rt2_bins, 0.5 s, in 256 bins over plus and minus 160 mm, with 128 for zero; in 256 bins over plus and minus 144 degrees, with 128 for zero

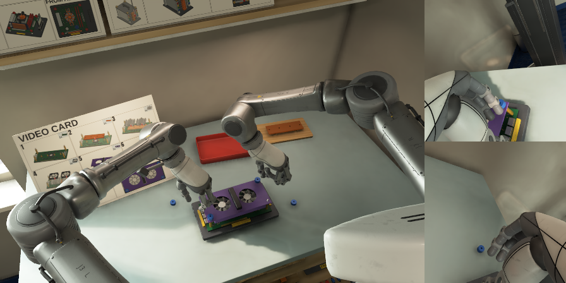R 581 -120 930, -1 -1 -100, -69 -72 1, 31, tips 15 27 134, 26 74 135, 7 75 135, -11 43 71. L 570 127 928, 1 0 -100, 70 71 1, 32, tips 15 -27 134, 26 -75 135, 7 -75 135, -11 -43 71. Base. Camera 33 223 1734, 67 -19 -72, -31 -95 -3

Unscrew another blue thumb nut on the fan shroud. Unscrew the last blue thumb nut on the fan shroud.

0 146 153 130 128 128 119 177 128 128 128 128 128 128 128 128 128 128 128 128 100 108 132 128 128 120 177 128 128 128 128 128 128 128 128 128 128 128 128 128 128 128
